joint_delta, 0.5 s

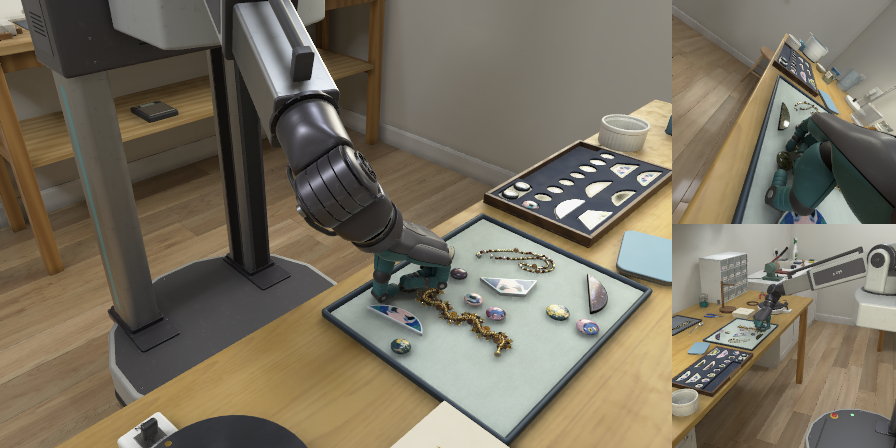R joints 20 67 155 40 -76 -109, 612 -78 752, 1 3 -100, 24 97 4, 13, tips 17 25 103, 17 70 105, 6 36 86, -9 31 78, -18 32 70. Torso joints 697. Base. Camera 989 -553 1234, -63 57 -53, 67 74 0

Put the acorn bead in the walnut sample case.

R501500499501502497493t501505501i501495500m500500500r500500500l501500500 B500500500
